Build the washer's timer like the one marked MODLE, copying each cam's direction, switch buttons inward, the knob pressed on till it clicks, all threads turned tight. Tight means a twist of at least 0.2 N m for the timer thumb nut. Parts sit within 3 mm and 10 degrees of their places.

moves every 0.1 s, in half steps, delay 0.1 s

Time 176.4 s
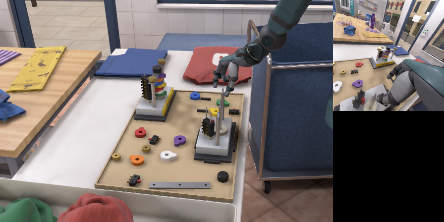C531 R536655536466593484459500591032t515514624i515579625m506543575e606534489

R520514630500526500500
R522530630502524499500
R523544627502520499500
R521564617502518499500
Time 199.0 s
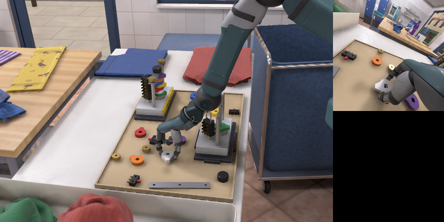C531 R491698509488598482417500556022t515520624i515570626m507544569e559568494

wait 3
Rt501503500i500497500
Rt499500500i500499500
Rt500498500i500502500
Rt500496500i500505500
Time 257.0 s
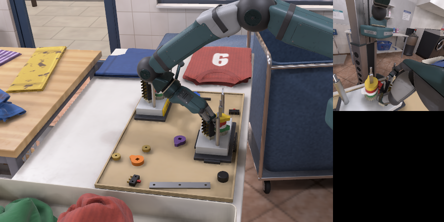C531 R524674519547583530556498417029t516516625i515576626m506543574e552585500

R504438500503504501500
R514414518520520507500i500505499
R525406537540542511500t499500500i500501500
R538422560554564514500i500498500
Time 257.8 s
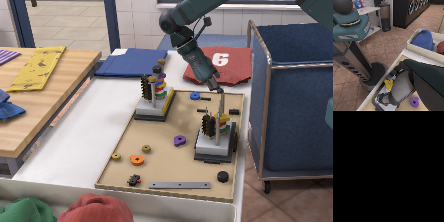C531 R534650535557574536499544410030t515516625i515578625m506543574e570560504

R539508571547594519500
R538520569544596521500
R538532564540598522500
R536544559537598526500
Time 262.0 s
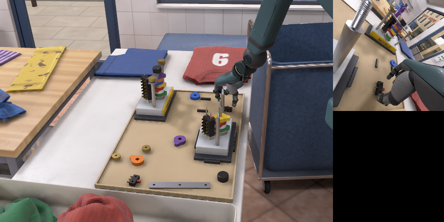C531 R545691574509599511425500566030t515516625i515578625m506543574e588559523

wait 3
R499504498508484494500
R498510496520468485500
R498516496531454480500
R500520496537452480500
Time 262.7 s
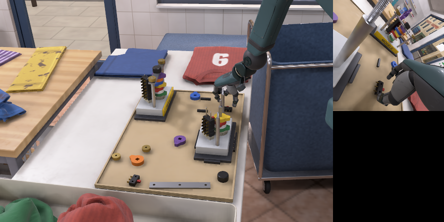C531 R545692574513598518418500558030t515516625i515578625m506543574e587559523

R500528494529464486500
R500532496515482494500
R500524500506494498500
R500512500
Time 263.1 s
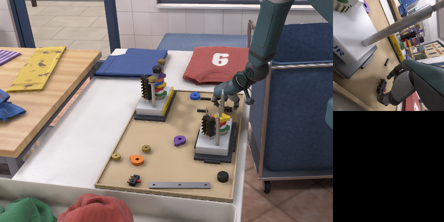C531 R545697574515590540406500535030t515516625i515578625m506543574e583564525

hold
R499502498500500500500
R500502500
Rt501500500
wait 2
Rt501505500i500495500
hold
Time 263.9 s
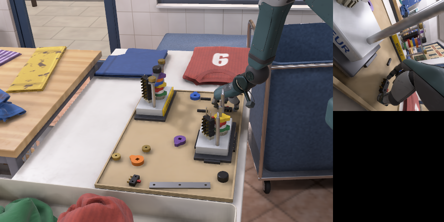C531 R545698574515590541406500534030t514516625i515578625m506543574e583565525

hold
Rt501506500i500495500
Ri500495500
Rt501506500i500495500
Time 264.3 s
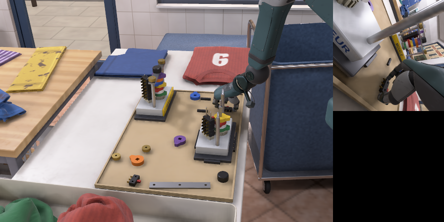C531 R546698574515590541406500534025t514519625i515573626m506543574e583565525

Rt501506500i500494500
Rt501507500i501494500
Rt501504499i501496499
Rt501506499i501495499m500500498
Rm500500497
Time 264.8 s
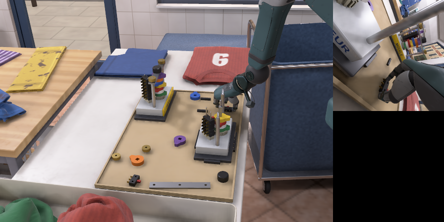C531 R545698574515590541406500534021t514521625i515571626m506543574e583565525

Rt501508499i501493499
R501500502489512505500m500500497
R500500506473532514500
R501500508461552521500
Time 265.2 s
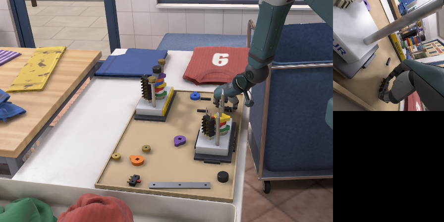C531 R545698574515592536408500540020t514522625i515570626m507543571e583565525

R504500509457564527500m500500498
R506500508459568532500
R508502508465570536500
R509502505471570540500
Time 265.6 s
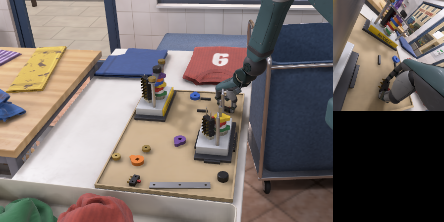C531 R546698575503600503435500576020t514522625i515570626m507543568e586564526

R510502504476570545500
R512502502483564546500
R511504500488554544500
R508504499493538534500
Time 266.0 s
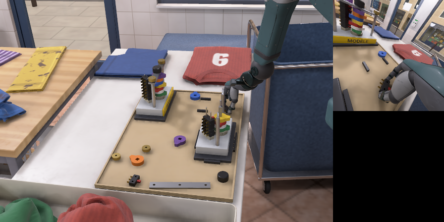C531 R546698575470595494478500598020t514522625i515570626m507543568e587565529

R504504500498522520500
R503504501499508509500
hold
R500504500500500500500
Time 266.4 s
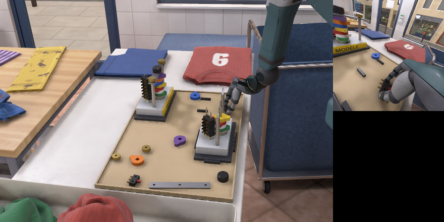C531 R546698575457590496492500600020t514522625i515570626m507543568e587567530

Rt502506499i500494499
hold
hold
Rt501503500i500497500
Rt499500500i501500500
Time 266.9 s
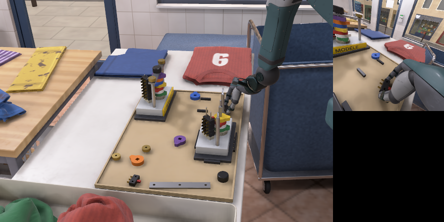C531 R546698575457590496492500600020t515522625i515571626m507543568e587567530

Rt499498500i500502500
Rt499495500i500504500
Rt500492500i500507500m500500502
Rt500491499i500507499m500500504
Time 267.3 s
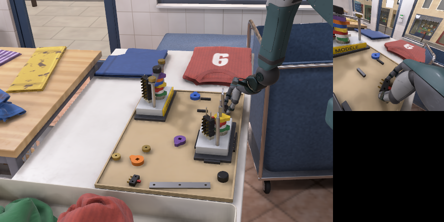C531 R546698575457590496492500600022t514521625i515574626m507543568e587567530

Rt500491500i500506499m500500504
Rt500493500m500500504
hold
Rt500496500i500498500
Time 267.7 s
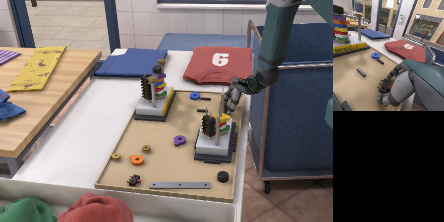C531 R546698575457590496492500600033t515514624i515581625m507543573e587567530

Rt500497500
Rt500498500
R500500500501498497500i500500501
R498500501500496496500t500504500i500496500m500500499
R498500501500496496500m500500497
R498502501501496497500t500506500
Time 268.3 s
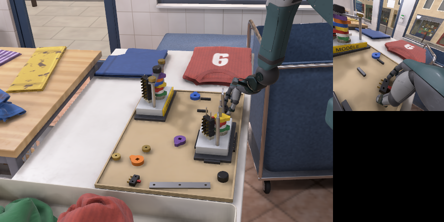C531 R546698575458591496491500600033t516513624i515579626m507543574e587567530

Rt499500500i500501500m500500501
Rt499500500
hold
hold
R500502500500500500500
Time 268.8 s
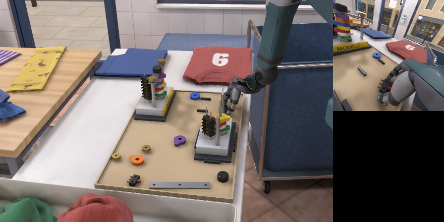C531 R546698575460591495489500599029t515516624i515578625m507543574e587567530

Rt499499500
hold
hold
Rt500505500i500495500
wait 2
Rt500505500i500495500
Ri500495500
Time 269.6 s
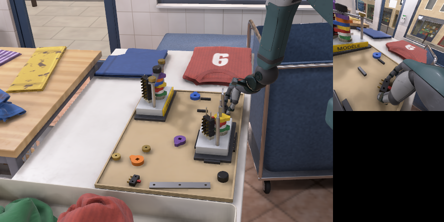C531 R546698575460591495489500599025t516518624i515574625m507543574e587567530

Rt499505500i500495500
Rt499505500i500494500
R500502500t499500500i500497500
Rt499504499i500495499
Rt500508498i501491498m500500498
Rt500512497i501489497m500500497
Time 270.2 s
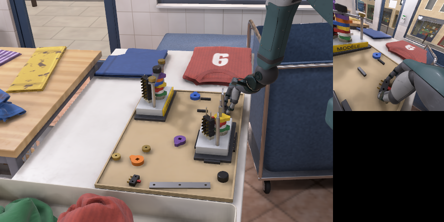C531 R546698575459591496489500599020t516521624i515570626m507543573e587567530

Rm500500497
Rt500511498i501489497m500500497
R500500500m500500497
R500488500m500500497
R500468500t500509499i501490499m500500497
R498440496t500506499i501494499m500500497
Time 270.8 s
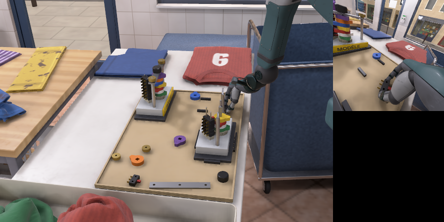C531 R546697575460591496489500599020t515522624i515570625m507543568e587566529

R495410489500498500500t500505499i501495499
R490390476500494500500i501495499m500501499
R486384462500492500500t501506499i501494499
R478390444500488500500t501508499i501493499
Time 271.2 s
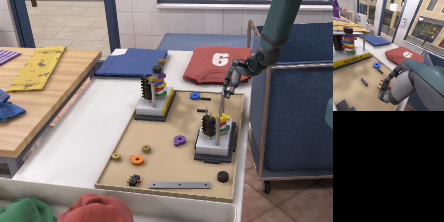C531 R545678572460591495487500599021t515521624i515570625m507544566e593553519

R470400428500484500500i501492499m500500499
R462420410499480498500t501510498i501491498m500500498
R456440397497476499500i501490498
R452460386498474501500t500511498i501489497m500501498
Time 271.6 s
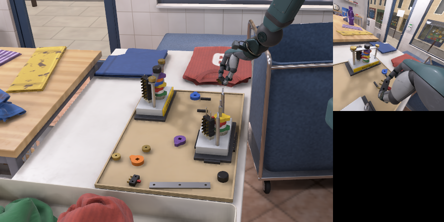C531 R539658556461592490475500597020t516522624i515570626m507544564e602539501

R449480380498472501500
R450500382500470500500
R452516388500470500500t501511498
R458526407498476501500
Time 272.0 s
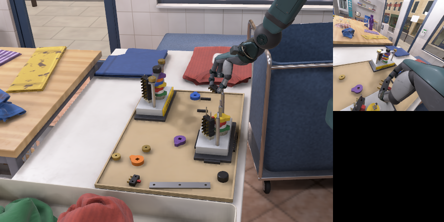C531 R530655533464592483456499590021t515522624i515570625m507545563e604535490

R470532434498484501500
R482526462498490501500
R491516480t500510498i501491498
R496506491t500506499i501494499
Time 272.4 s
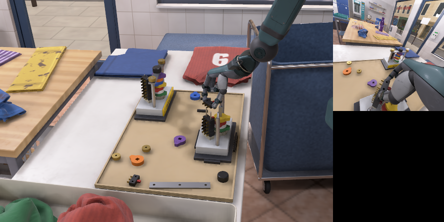C531 R525660521466592479447500585021t516522624i515570625m507545563e598536489

Rt500505499i501495499m500499502
hold
Rm500499503
hold
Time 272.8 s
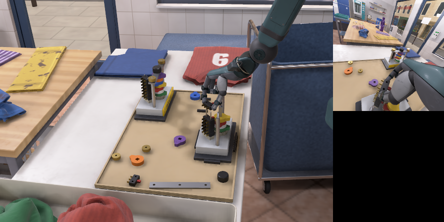C531 R525661521466591478447500585021t516521624i515570625m507544565e597537489

hold
R497510499502498499500
R497518499504496500500
R497526499
R500532500
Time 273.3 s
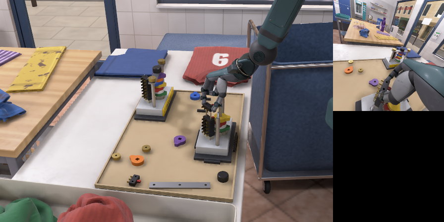C531 R525663520466592479446499584021t516521624i515570625m507544566e596538490

R500534500
R498530501
R498518501
R500506500
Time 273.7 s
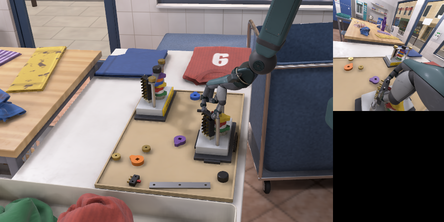C531 R524669520466592479445499584021t515521624i515570625m507544566e590541493

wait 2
Rt501504500i501496500
Rt500501500i500499500
Rt500499500i500501500
Rt500497500i500503500
Rt500495500i500505500
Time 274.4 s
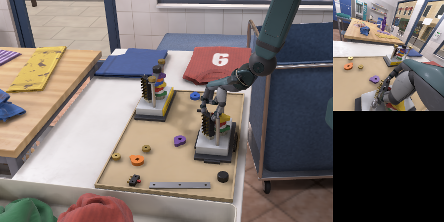C531 R525670521466592479445498584023t515520624i515571625m507544566e589542493

Rt500495500i500506500m500500504
Rt500497500m500500506
Rt500499500
Rm499500504
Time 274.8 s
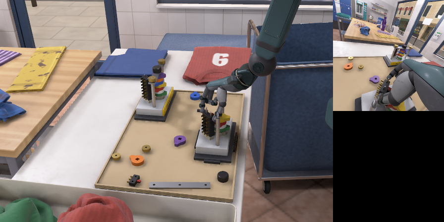C531 R524670521466592479445498584030t515516624i515577625m507544570e589542493

Rm499500503
R500496500
R500474500m500500501
R496454495500498500500
R481464480500494500500
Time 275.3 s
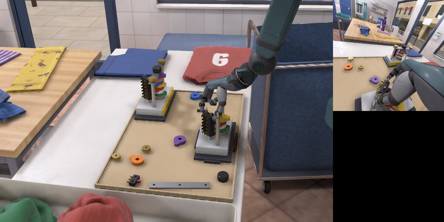C531 R524668521466592479445498584030t515515624i515578625m506544574e591541492

R464488465500488500500
R449510456501484497500
R444522450502478495500
R432534437513460484500
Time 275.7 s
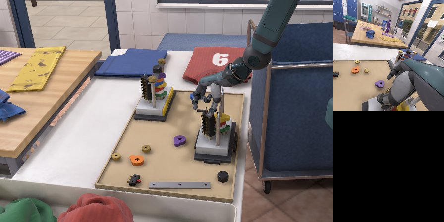C531 R518664515468592477439499579030t515515624i515578625m506544574e591539489

R419542426523438473500
R412546420531424465500
R414548419534416462500
R416550418535412464500
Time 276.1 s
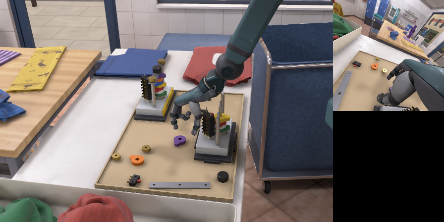C531 R503673501494598483413503550030t515515624i515578625m506544574e578546486

R417552416530414468500
R419554417522430475500
R425552421515448485500
R441542438508468492500
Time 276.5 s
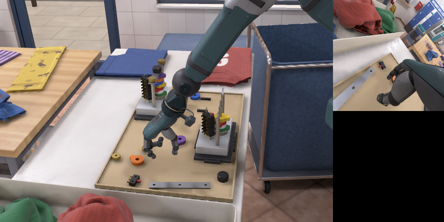C531 R487684486520598509402520496030t515515624i515578625m506544574e562560479

R461528458502486499500
R479514476
R491506489
R496504495500498500500
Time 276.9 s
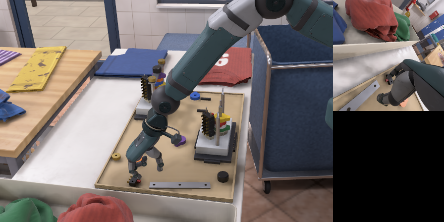C531 R478690477521596516405524482030t515515624i515578625m506544574e555569475

hold
R499500498500500500500
hold
hold
